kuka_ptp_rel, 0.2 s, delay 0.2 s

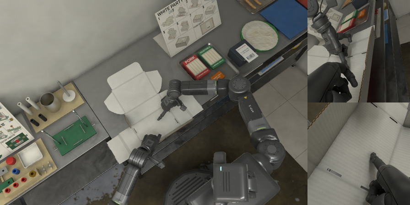R joints 78 28 -94 75 87 -68 -33, 503 -146 844, -7 -45 -89, 16 88 -45, 67, tips 15 16 107, 29 151 86, 6 44 74, -10 40 66, -21 39 60. L joints 38 43 -50 122 58 -65 0, 376 79 903, 3 -6 -100, -49 87 -7, 30, tips 16 -15 107, 18 -76 110, 6 -44 74, -10 -40 66, -21 -39 60. Torso joints 327. Base. Camera 52 235 2261, 36 -20 -91, -58 -81 -5

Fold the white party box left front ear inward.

R: GRIP(52.0)
R: SET_index({index_x -2.1, index_y 0.0, index_z -0.4})
L: PTP_REL {A1 0.00, A2 0.01, A3 0.00, A4 -0.05, A5 0.03, A6 0.03, A7 -0.05}
L: GRIP(34.0)
L: SET_index({index_x 1.1, index_y -10.3, index_z 1.0})
